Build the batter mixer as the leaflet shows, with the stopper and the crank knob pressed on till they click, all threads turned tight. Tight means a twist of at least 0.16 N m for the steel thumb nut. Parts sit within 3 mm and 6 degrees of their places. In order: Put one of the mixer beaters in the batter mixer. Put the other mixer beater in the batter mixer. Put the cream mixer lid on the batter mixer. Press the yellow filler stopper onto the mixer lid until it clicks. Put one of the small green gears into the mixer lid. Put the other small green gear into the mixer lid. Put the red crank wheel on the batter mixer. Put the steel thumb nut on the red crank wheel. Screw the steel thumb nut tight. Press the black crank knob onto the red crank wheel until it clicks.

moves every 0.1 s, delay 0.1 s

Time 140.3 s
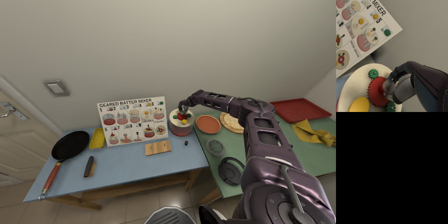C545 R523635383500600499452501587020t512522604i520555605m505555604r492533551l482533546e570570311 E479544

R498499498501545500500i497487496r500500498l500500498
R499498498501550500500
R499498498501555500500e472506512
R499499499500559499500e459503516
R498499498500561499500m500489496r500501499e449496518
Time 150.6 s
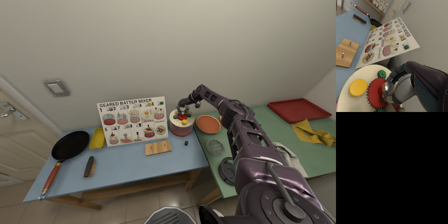C545 R523635383499600500406500534024t513518604i520554605m505554606r492534555l482533550e559576314 E479544

R500499499500506499500t502526492i498488496m499488495
R499499499500522499500t501517495i499491497m499491497l501500498
R499499499500537499500r499500498l500500498
R500499499500542500500t501519494i498491497r499500498
R500499498501540501500t502521493i498489497m500490496r500500498l500500498
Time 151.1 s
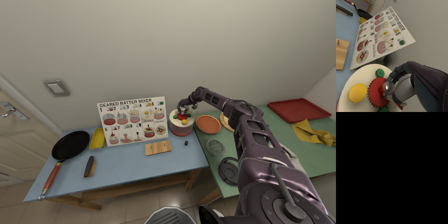C545 R523635383502600500423501563020t513522604i520553605m504555605r492534551l483533547e568573311 E479544

R499499498501539501500t503525491i498487496m500488495r500500498
R499499498500540501500r500501498l500501498
R499499498500541501500m500487494r500501498
R499499498500545500500i497487495
R499499498500550500500
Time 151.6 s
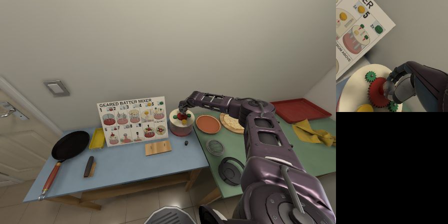C545 R523635383500600500480500598020t512523604i521553605m504555605r492535548l482534544e569570311 E479544

R499499498500552500500r500501499l500501499
R499499498500553499500e465506513
R499500497499553499500e458497515
R499500497499553499500t504520493i498488496m500489495e449488517
R499501496499553499500t501509498i499495498m500495498e440479516
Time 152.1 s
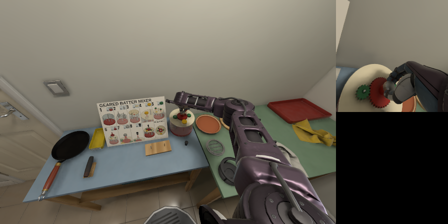C545 R523635383499600500562500578020t512523604i520554605m504555605r492536547l482535543e552570318 E479544

R499500496499550499500t499499500i500501500m500501500e433478512
R499498498500518499500t499497500i500502500m500503500e467477506
R499497499500477500500t499495500i499503500m500504500
R500499497499450500500t500495500i499505500m500504500r500498502l500499502
R501500496499442500500t501497501m501503500r500498505l501498503e553490491
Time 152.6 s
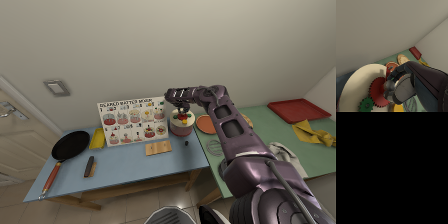C545 R524635383500600500585500553026t512520604i520557605m504559605r492536547l482535543e541561321 E479544

R499500497499440500500m501501500l500499504e554499486
R498498499500439500500
R499498500501445501500r500500502l500500503
R500498499500453501500l501499502
R500499499500458500500r500500502l500500501e511496496
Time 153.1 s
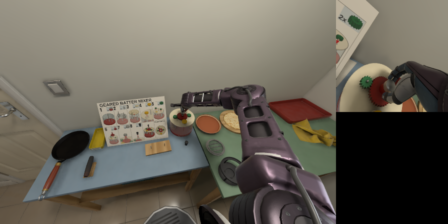C545 R523635382500600500494500600032t512517605i520561606m505561605r492534553l482533548e565559314 E479544

R500499500500463500500l500500501
R500498501501467501500r500500502e507510496
R500499501501470501500e508524495
R501499500501469500500t500505500i500496500m500496500e505531495
R500499499500464499500t500506500i500494500m500495500e496536496
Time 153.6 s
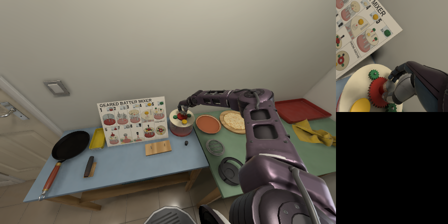C545 R523635383500600499443500582032t512517605i520561606m505561605r492533555l482533550e568562313 E479544

R500498499500458500500t500506500i500494500m500495500
R499500498500460501500t500501500i500494500m500495500e469529507
R498500498501475501500t500503499i500497499m500499499
R499501497501490500500t500514496i499493498m500495498r500500498l500500499
Rt502525491i499490496m500492496l501500498
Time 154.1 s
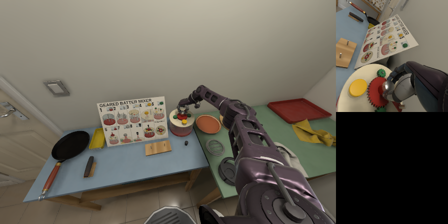C545 R523635383500600500407500535023t513520605i520556606m505556605r492533556l482533550e560576314 E479544

Rt503528489i498488496m500488495r500500497
Ri498487496l501501498
R499498499500511500500t502521493i498489497m500489496r500500498l501500498
R499499499500527500500t501518494i498490497m499491497r500500498l500500498
R499499498500537500500m499491497r500500498l500500498
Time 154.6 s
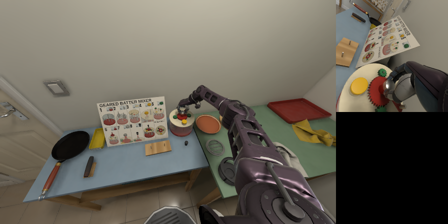C545 R524635383500600500410500544020t513523604i520555605m506556605r492533552l483533547e564575312 E479544

R500499498500540500500t502521493i498490497m499490497r500500498l500500498
R499499499500539500500t503524491i498488496m500488495r500500498
R499499499500539501500t504526490i498486496m500487495r500501498l500501498
R499499499500538501500
R499499499500537500500
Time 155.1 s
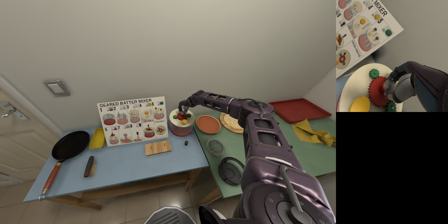C545 R523635383500600499456501590020t512524604i520555605m505556605r492534549l482534544e571570311 E479544

R499499499501537500500r499501499l500501499
R500499499501537500500
R500499499500537500500
R500499499500537500500t508526490r500501499
R501499499500537500500
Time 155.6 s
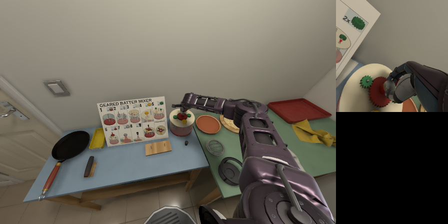C545 R523635383500600500511500599019t508524604i521554605m505556605r491535548l482535543e566572312 E479544

R501499498500537500500e473503510
R501499498500531499500t513526490m499486494
R500499498500496500500
Rt516526490
hold
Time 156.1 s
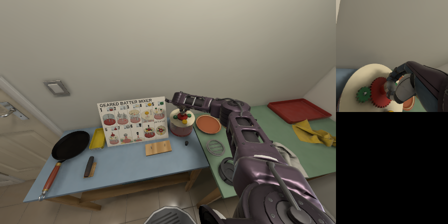C545 R524636383500600500547500588019t507524604i521553605m505556605r492536547l482535543e561573314 E479544

hold
R499499499
Rt510522492i497489496m500489495
Rt504508498i499496499m500496499
R500498499t500499500i500501500m500501500
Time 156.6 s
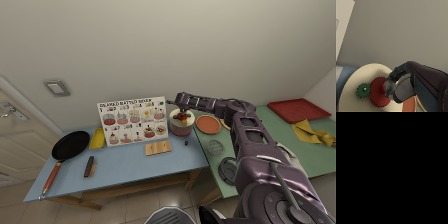C545 R523636383499600500543500590020t509523604i521554606m505556605r492536547l482535543e560573315 E479544

Rt500497500i500503500m500503500
Rt501496500i500505500m500505500
Rt502493500i499508500m500507500r500498502l500499501
Rt503495500m500503500r500498505l500498504
Ri499503500r500499504l500499503
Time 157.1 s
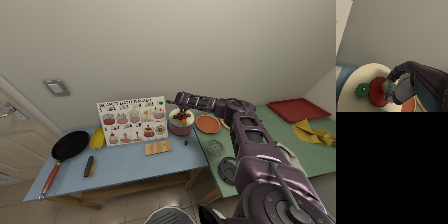C545 R523635383499600500544500590033t510517604i521562606m505563605r492534548l482534543e560573315 E479544

Rt502500500r500500503l500500504
Rm501500500r500500502l500500503
Rl501499503
Rr500500502l501499502
hold
R500500498r500500502l500500501
hold
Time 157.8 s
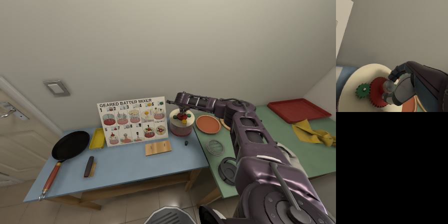C545 R523635383499600500544500590035t513516604i520563606m506563605r492534554l482533549e560573315 E479544

hold
R499499499
hold
R499494499
R500484499500499500500
R501476493500496499500t500499500m500501500
R502474481499490497500
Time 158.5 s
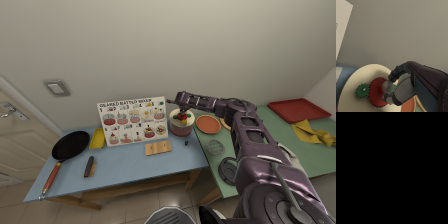C545 R523633383499600500543500590035t513516604i520563606m506563605r492534555l482533550e561572315 E479544

R504480465499482495500
R507490451498474492500
R509501443498470491500
R508511444498468490500
R506520450500467490500
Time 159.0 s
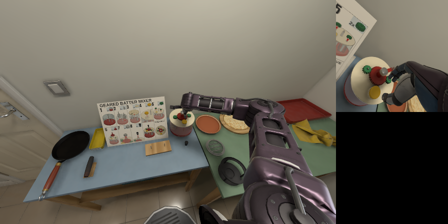C545 R526626366509600500512499599036t512515604i520563606m506564605r492534555l482533550e576567307 E479544

R504528458501467490500
R503536467502467491500e517505484
R502546476502467491500e507509491
R501551486503471492500
R499551493503477494500
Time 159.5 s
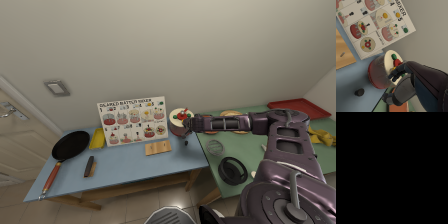C544 R529644347524596514452500588036t512515604i520563606m506564605r492534555l482533550e586571299 E479544

R499543497502485497500
R499531499501491498500
R499518499501496499500
hold
hold
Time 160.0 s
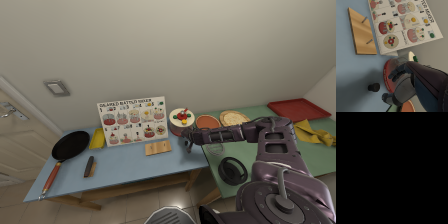C545 R529660346525594521435500576036t512515604i520563606m506564605r492534555l482533550e583578299 E479544

R500499500
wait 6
R499500500
hold
hold
hold
R499508499
R499516499
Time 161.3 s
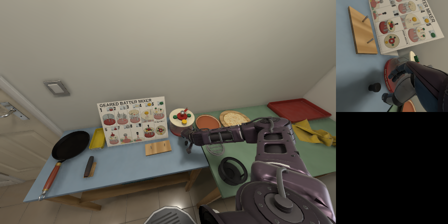C545 R529660346525594521436500576036t512515604i520563606m506564605r492534555l482533550e583579299 E479544

R499521499
R499519499t500505500i500494500m500495500
R499517499
R499514499i500493500m500495500e494507502
R500508499t500504501i500493500m500495500
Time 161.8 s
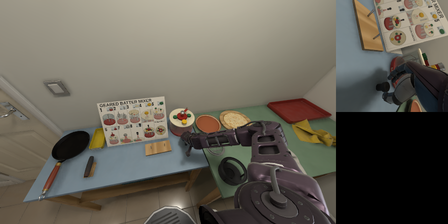C545 R529670346525594521436500576028t513519604i520558606m506559605r492534555l482533550e580584300 E479544

Rt500503500i500493500m500495500
R499500499t500504500i500493500m500495500
Rt500501500i500498500m500495500
Ri499499499m500495500
Rm500494500
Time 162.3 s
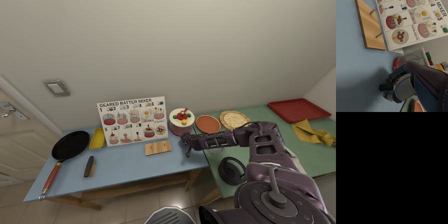C545 R529671346525594521436500576019t512521605i521552606m506553606r492534555l482533550e579584300 E479544

Rt501509498i499493498m499497498
Rt501515496i499491498m499496497r500500498l500500498
Rt502516496i499491498m499496497l501500498
R500493499m500495498r500500497
R500482500t502515496m500494497l501500498
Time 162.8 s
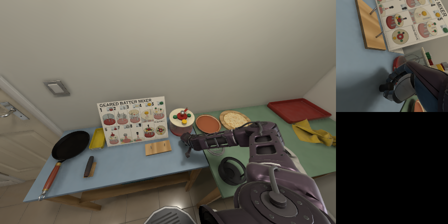C545 R529671346525594521436500576017t512522605i521550606m505551605r492534553l482533548e580584300 E479544

R500468500500499500500i498491497r500500498
R501455500500497500500r500500498l500500498
R502447502500494501500t502517495i498490496r500500498l500500498
R504444507499492501500t503518494i498489496m500493497r500500498
R505446514499490501500t503520494m500492497r500500498l500500498e516467492
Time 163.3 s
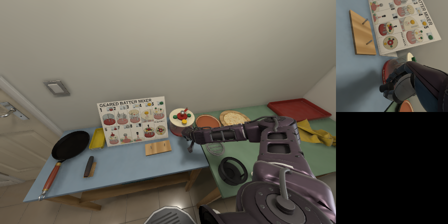C545 R530652347523595523431499573016t512522605i521549606m505551605r492533550l482533546e588571297 E479544

R505449522499488501500r500501498l500501498e511468495
R505455530499487501500i497489496
R503461538498486501500
R502467545498487502500
R501472550499487502500r499501499l500501499
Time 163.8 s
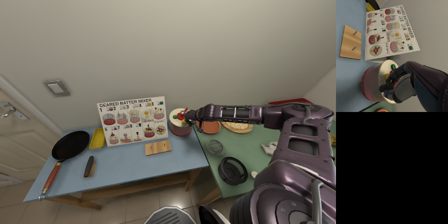C544 R532629361516596524418500557016t512522605i520550606m506551605r492534548l482534543e588558299 E479544

R500478552500488501500
R499482555500488501500
R497489551499489501500
R497497543499491501500
R497504530500493501500
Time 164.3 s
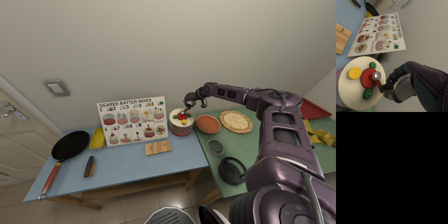C545 R532620387509596525408498539016t512522605i520550606m506551605r491535547l482535543e572561311 E479544

R498509515
R500509503
R501505499
R500501498
R499500499500499499500
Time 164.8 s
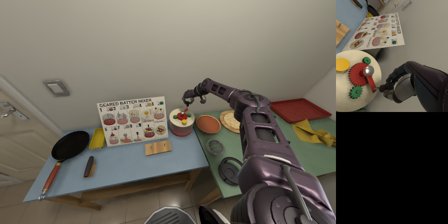C545 R532624393507596526406498535016t512522605i520550606m506551605r491535547l482535543e566565314 E479544

Rt504519494i497488496r500501500
hold
hold
hold
hold
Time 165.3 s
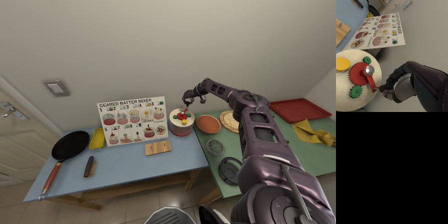C545 R532624393508596525406498534016t513522605i519550606m506551605r491536547l482535543e565565314 E479544

R499498498
hold
R500498498
R500499498
hold
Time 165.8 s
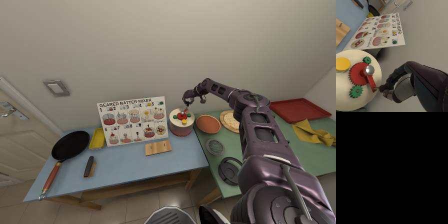C545 R532624393508596525406498534016t513522605i519550606m506551605r491536547l482535543e565565314 E479544

hold
R499500498499500501500
R498502497498500502500
R497504497497500502500
R498504498497500501500
R499504498
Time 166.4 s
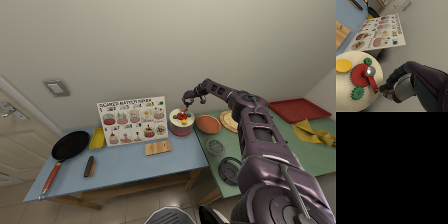C545 R531625393505597522406497534016t513522605i519550606m506551605r491536547l482535543e564567314 E479544

R499504498
R499504498
R499504499t502519494i498487494m499493497
R499505499
R499505498
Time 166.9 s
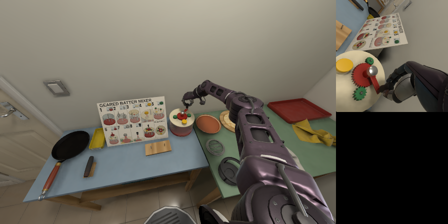C545 R531628393505598521406498534016t512522605i520550606m505551605r491536547l482535543e562568315 E479544

R500504498
R500504498
R499504498
R499504498
R499504499
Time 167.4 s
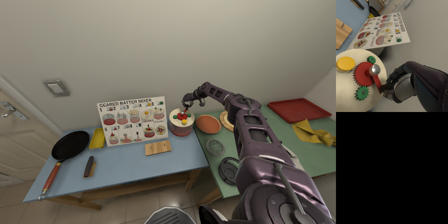C545 R531630393505598521406498534016t512522605i520550606m505551605r491536547l482535543e562570315 E479544

R499503499
R499499498
hold
hold
hold
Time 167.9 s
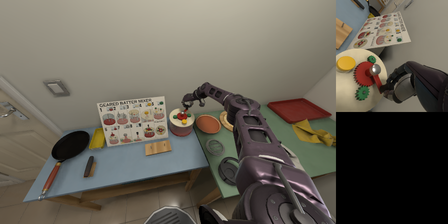C545 R531631393505598522406498534016t512522605i519549605m505551605r491536547l482535543e562570315 E479544

hold
hold
R491499503
R483499507
R475499508
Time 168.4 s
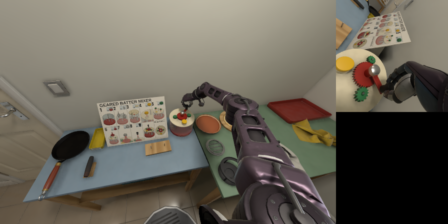C545 R529631394505598521406498534016t511522605i519549605m505551605r491536547l482535543e560570315 E479544

R472499504
R471499498
R473499494
R477499490
R482499488
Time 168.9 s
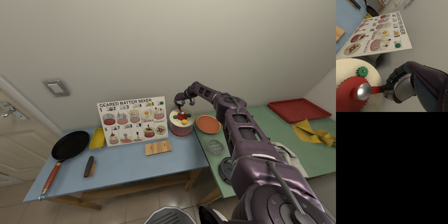C545 R516631394506598521406498534016t511522604i519549605m505551605r491536547l482535543e553570317 E479544

R489499491
hold
hold
hold
R499501498t504527490i498484494m500490496
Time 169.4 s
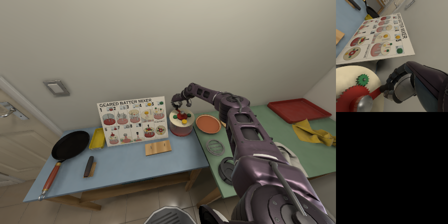C545 R513631392506598521406498534016t511522605i519549605m505551605r491536547l482535543e555570317 E479544

R499503498t504529489i497483493
R499505499
R500507499t506529489m499488495
R501509499500500500500
R501511499m500489495
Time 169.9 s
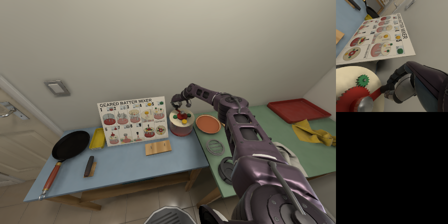C544 R513631393505597522406497534016t509522604i517549605m504551605r491536547l482535543e554571318 E479544

R501513500
R501515500
R501517500t506529489i500484494m500488494
R499502502500500500500
R499501502
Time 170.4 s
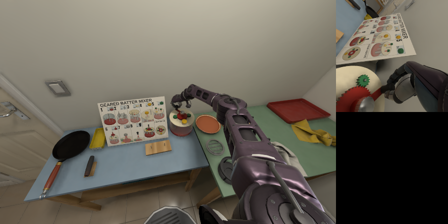C544 R513632394505597523406496535016t509522604i518549606m505551605r491536547l482535543e553572319 E479544

hold
hold
hold
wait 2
R499501500
R499499500
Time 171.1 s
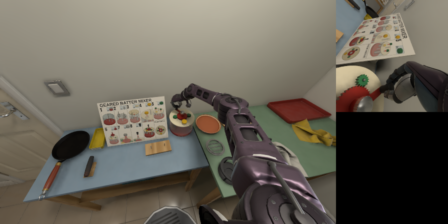C544 R513631393505597523406496535015t510522605i519548606m506551605r491536547l482535543e554571318 E479544

R499497500
R499496500
R498494500
R498493499
R498493500t503530488i498485493
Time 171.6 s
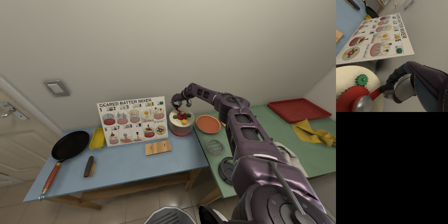C545 R513630393505597522406497535015t511522605i519548606m506550605r491536547l482535543e555570317 E479544

R498499499
hold
R498499499500500500500
hold
hold
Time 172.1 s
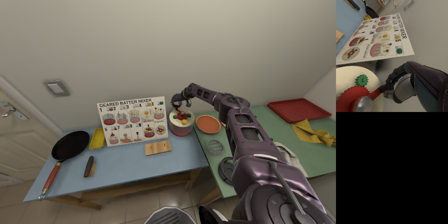C545 R513631393505597522406497535015t511522605i521548605m506550605r491536547l482535543e554570317 E479544

R499498499
hold
R499499500
R499500500t501516496i498493498m499494498
Rt499500500i500499500m500499500
